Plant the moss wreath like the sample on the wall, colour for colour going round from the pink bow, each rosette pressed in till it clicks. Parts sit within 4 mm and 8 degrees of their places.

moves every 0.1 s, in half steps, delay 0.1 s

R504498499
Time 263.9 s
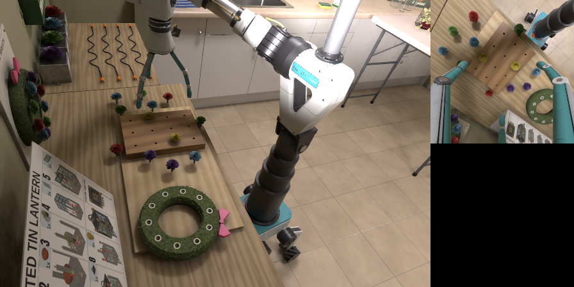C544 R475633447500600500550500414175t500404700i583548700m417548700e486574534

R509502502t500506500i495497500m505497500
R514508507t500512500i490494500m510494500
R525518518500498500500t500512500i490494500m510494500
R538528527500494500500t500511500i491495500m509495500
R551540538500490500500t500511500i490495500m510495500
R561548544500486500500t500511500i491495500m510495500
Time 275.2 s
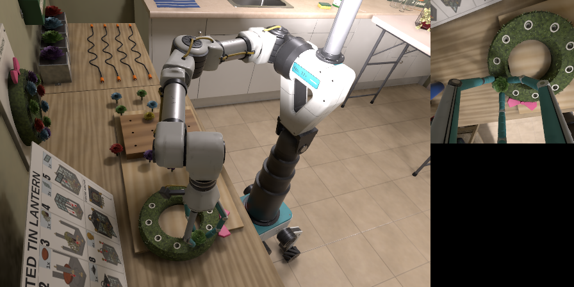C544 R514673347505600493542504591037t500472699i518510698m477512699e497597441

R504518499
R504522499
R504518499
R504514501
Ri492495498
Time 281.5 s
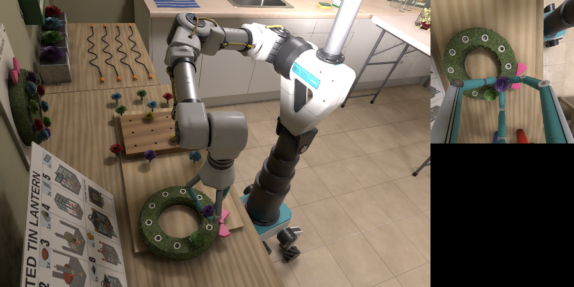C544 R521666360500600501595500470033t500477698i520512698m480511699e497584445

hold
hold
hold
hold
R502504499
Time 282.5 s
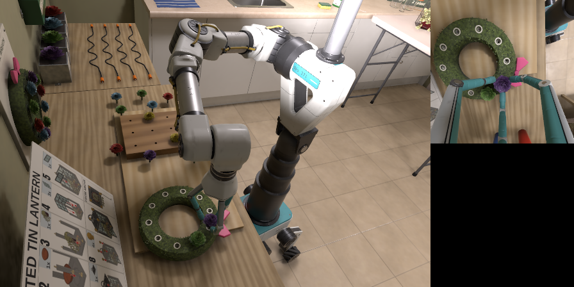C544 R522671357500600500595500468036t500476699i522513699m480513699e498587442

R504526499
R504524499
R502518499
R502516501
R502516499
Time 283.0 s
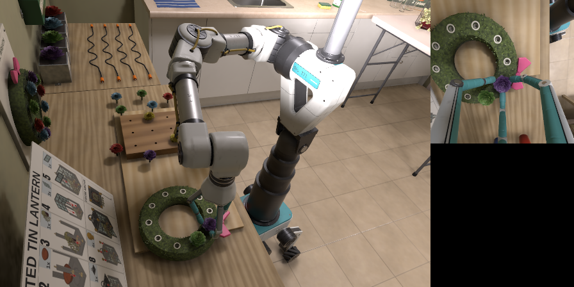C544 R522675357500600500595500468036t500476699i522513699m479513699e498589441

Ri483492495
hold
hold
R502504501t500506499i491496498m509495498
R502496501t500499500i500499500m500500501
R502482501i501500500m499500500
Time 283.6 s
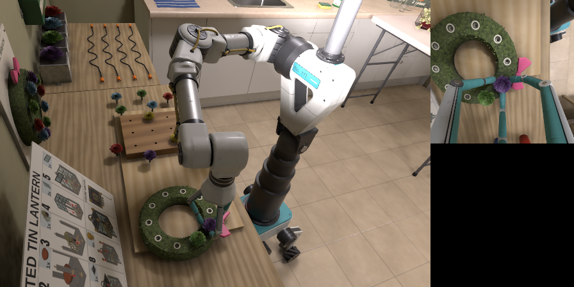C544 R522676357500600500595500468037t500475699i522513698m479513699e498590441

R499468504t500498500i501501500m499501500
R480448520500494500500t500498500i502501500m499501499
R457438540500488500500t500497500i502501500m499501499
R430450562500480500500t500494500i505503500m494503500
R411472579500478500500t500494500i505502500m494503500
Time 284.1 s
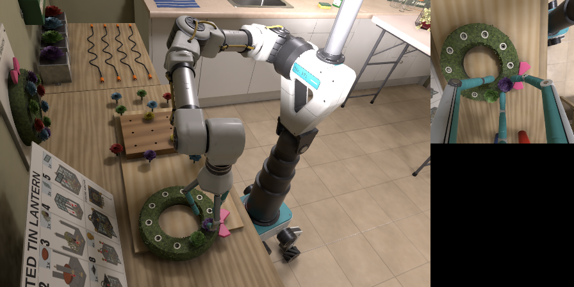C544 R518668361500600500596500472044t500471699i525515699m476515699e496586445

R401488588500476500500t500496501i504502501
R398496591500474500500t500498501
R396498592502474499500m499500500
R396498592502474501500
R398498591502476501500
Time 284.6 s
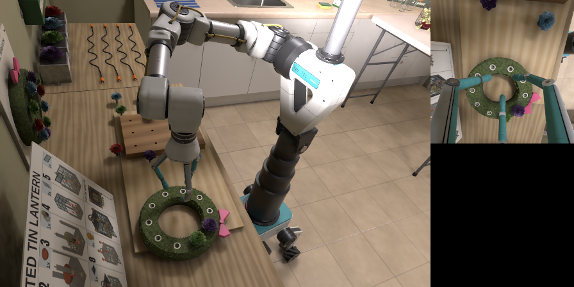C544 R496666380500600500600500490055t500466700i529517700m471517699e484585466

R398498591500476500500
R398498591500476500500
R396498592500474500500
R398500591501474502500e485508585
R397500589501474502500e489506577
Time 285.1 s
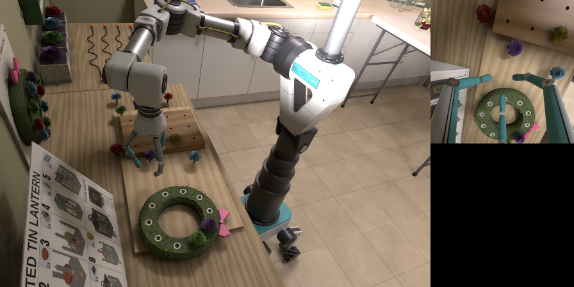C544 R474665399500600500600500509055t500466700i529517700m471517699e478587486

R397504589501476502500
R399506589500476500500
R405514585502476499500
R413518579502478501500
R430524564501482502500
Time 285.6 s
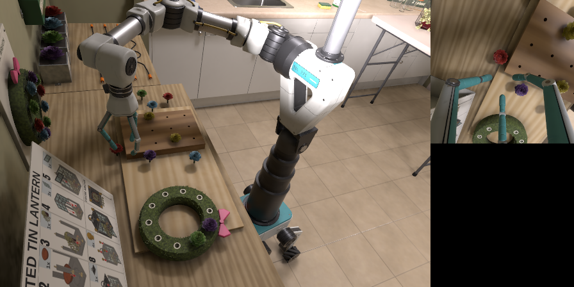C544 R452667418501600500596500527056t500466700i529517700m471517699e476589503

R447526549501486502500
R466526530
R483522515
R495514505
hold
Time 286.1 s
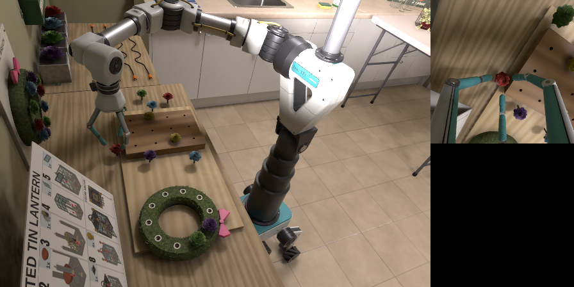C544 R442673426500600500594500534056t500466700i529517700m471517699e476593509

hold
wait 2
R503496497500498500500
R504504499
R504518499
R504532499
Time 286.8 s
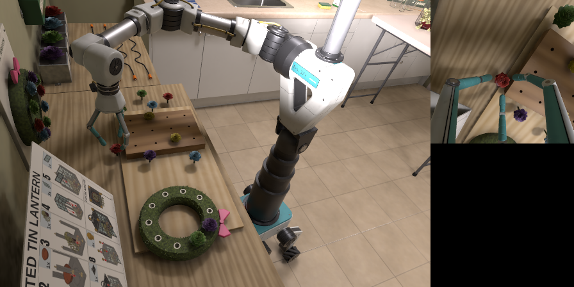C544 R442674426500600500594500535056t500466700i529517700m471517699e476594509

R504538499
R504532499t500506500i495497500m504497501
R502518499t500512500i490494500m509495501
Rt500513500i490494500m510494500
R502502501t500512500i489494500m511493500
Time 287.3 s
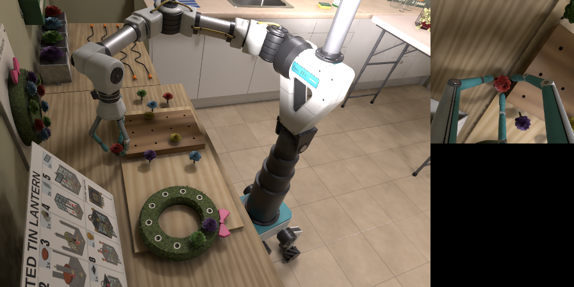C544 R442680426500600500594500535045t500472700i525514700m474515700e476597508

Rt500503498i496497498m505497498
Rt500507497i489493496m511493496
Rt500512495i483489493m518489493
Rt500513496
R504498499i483491494m517491494
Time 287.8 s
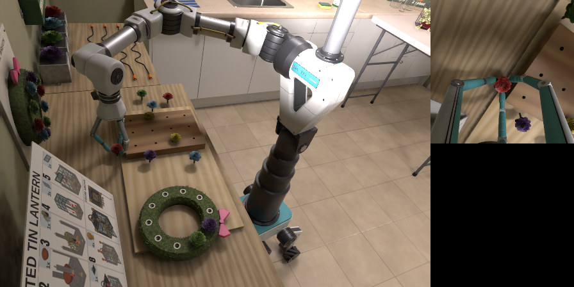C544 R442681426500600500594500535036t500476699i522512699m478513699e476597509

hold
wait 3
R503496497
hold
hold
hold
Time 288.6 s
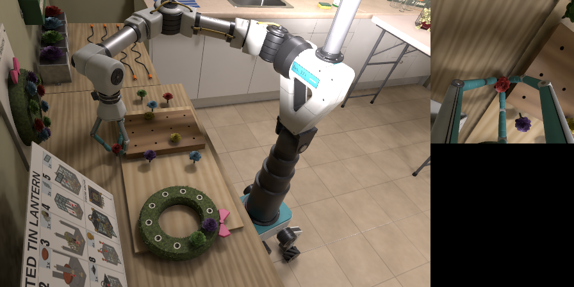C544 R442681426500600500594500535033t500478698i521512699m480512699e476597508

hold
R504484499
R509468494
R520446474500498500500
R537432451
R555432426500496500500e502468446
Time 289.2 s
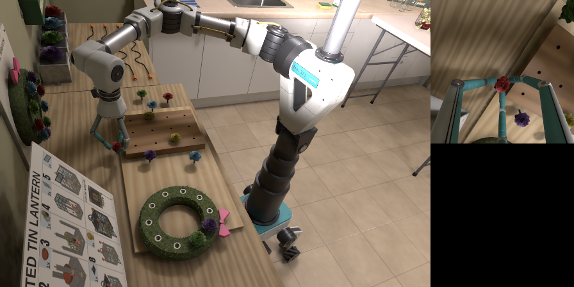C544 R443677425500600500594500535033t500479698i520512699m480512699e476595508

R569444407500494500500e503468427
R574462398500494500500
R579474392500494500500
R579482390500494500500
R580488388500494500500
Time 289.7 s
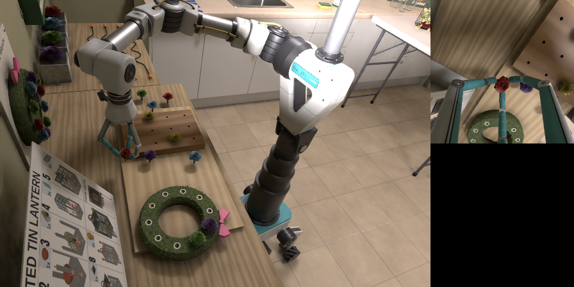C544 R456667407500600500592500538033t500479698i520512699m480512699e477589493

R580494390500494500500
R580498390498494501500
R580498390498494501500
R580498390498494501500
R582498387498494501500
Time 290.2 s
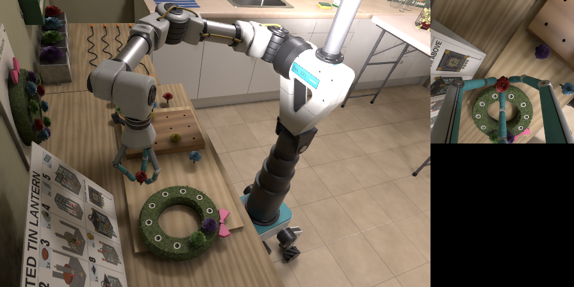C544 R472665383500600500591500542033t500479698i520512699m480512699e481589472

R580498388500494500500i483492494m515492495
R580498390500494500500
R579500392498494501500
R576502397499494502500
R571502407499494502500
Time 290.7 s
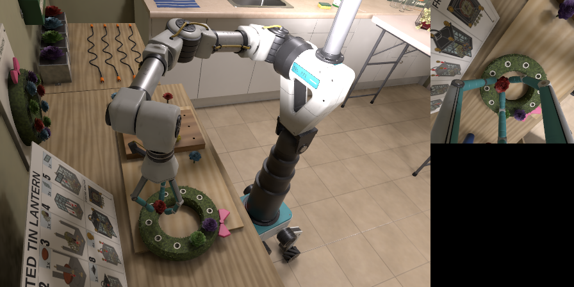C544 R489666360500600500589499546033t500479698i520512698m480512699e492591449

R558502423
R548504438498496501500
R532506456t500509498m516493496
R521506472
hold
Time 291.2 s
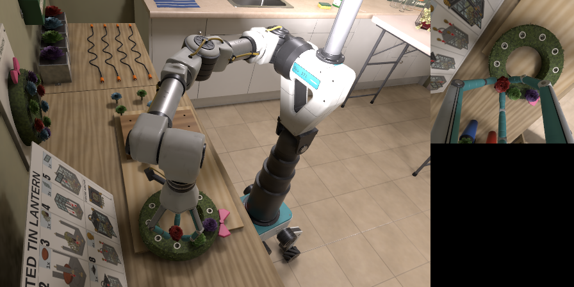C544 R500667343500600500587500549033t500478698i520512698m479512699e505593433

R507500494
hold
Rm518492494
hold
hold
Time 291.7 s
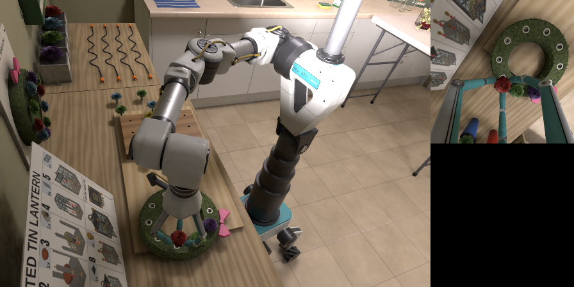C544 R502667341500600499587500549036t500477699i521513698m478513700e506594431

hold
R502498501
R501498504
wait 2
R502498501502500499500
hold
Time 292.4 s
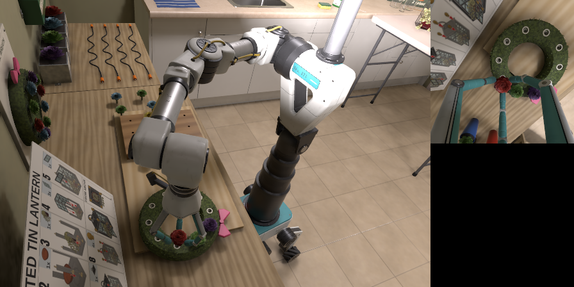C544 R501667342500600499587500549036t500477699i521513698m478514700e506594432

hold
hold
R502504501i482491495m518490494
R504510501
R504518501
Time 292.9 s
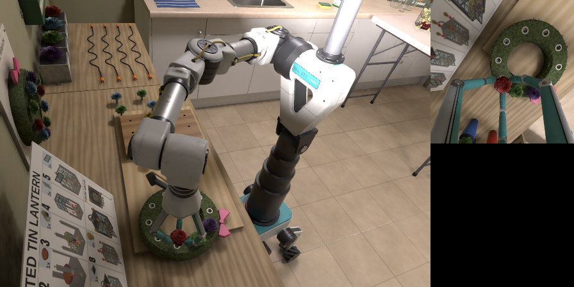C544 R501668342500600500587500549037t500477699i522513699m478514700e506594431

R502524499
R502528501
R502530501
R502526501
R502524499
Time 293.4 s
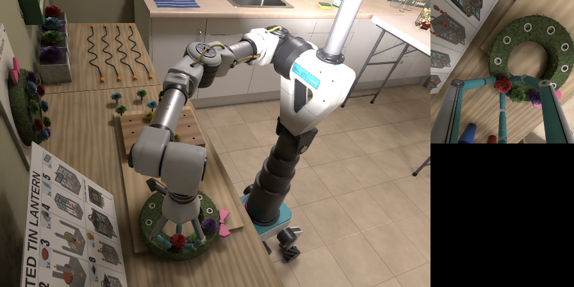C544 R501674342500600500587500549037t500477699i522513699m478514700e506597431

R504520499
R504516501
R504514501
Rt500512497m516490495
hold
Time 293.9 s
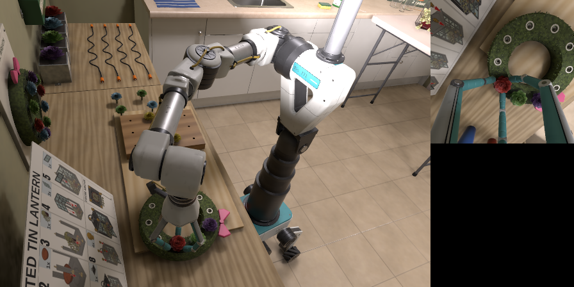C544 R501676342500600500587500549036t500476699i522512698m479513699e506598431

hold
R504504499t500506499i491496498m508495498
R504496501t500499500i500500501m501500500
R505484503i501500500m499501500
R504468509t500499500i501501500m499501500
R507448535500502500500t500499500i501501500m499501500
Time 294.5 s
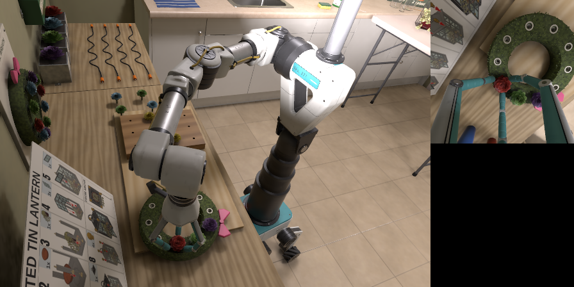C544 R501675342500600500587500549040t500474699i523513699m477514699e506598431

R509436566500504500500t500498500i502502500m498501500
R512444598500506500500t500493500i506504500m494503500e431446591
R513462619500508500500t500493500
R514480633500508500500
R516490639502508499500
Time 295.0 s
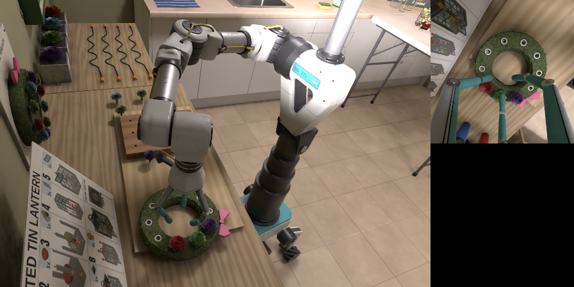C544 R503665359499600499589501546054t500467699i529516699m471517699e495589445

R516496639502508499500
R517498636501508498500
R517500636501508498500
R517500636502508499500
R517502634502508499500
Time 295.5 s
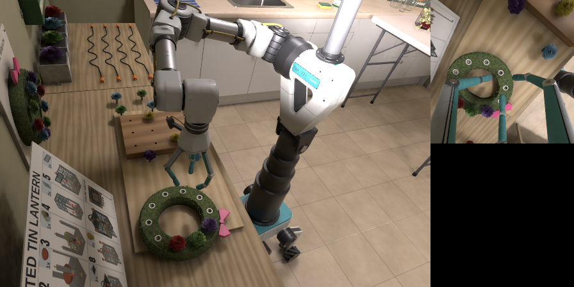C544 R506664388499600499591501541055t500466699i529517699m471517699e482584471

R516504632502506499500
R515508626504506499500
R514512614504506499500e488504604
R513516596502506499500e494508588
R511520574e498510569
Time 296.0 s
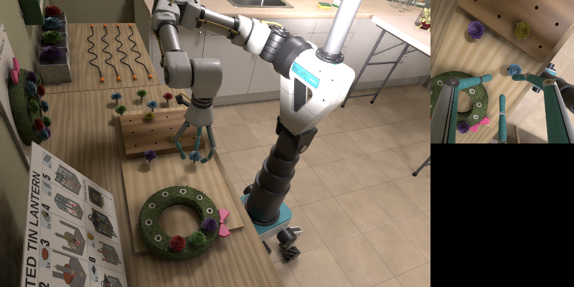C544 R508666415499600499593501536055t500466699i529517699m471517699e478584496

R508520547502502499500e496512549
R507518525e498508525
R505512511
hold
R502500499
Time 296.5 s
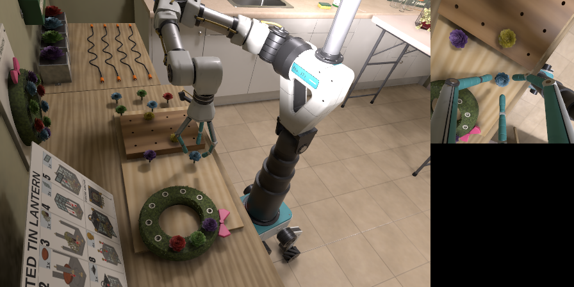C544 R509670424500600500594500535055t500466699i529517699m471517699e477585505

hold
hold
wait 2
R503498497
hold
hold
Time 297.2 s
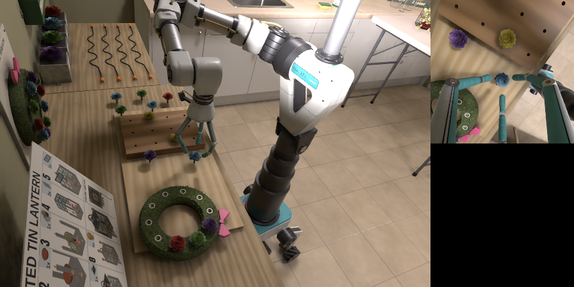C544 R509670423500600500594500535055t500466699i529517699m471517699e477585505

hold
hold
R502514499
R502528499
R502538499
R504536499t500502500i498499500m502499500
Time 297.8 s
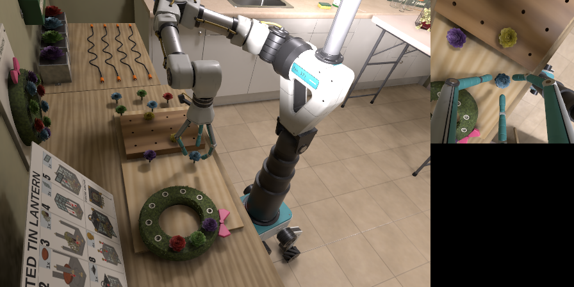C544 R509673423500600500594500535055t500466699i529517699m471517699e477586504

R504526499t500508500i494496500m507496500
Rt500512500i490494500m510494500
R502504499t500512500i491495500m510494500
Rt500506500i495498500m504497500
R502500499t500504498i494497498m506496498
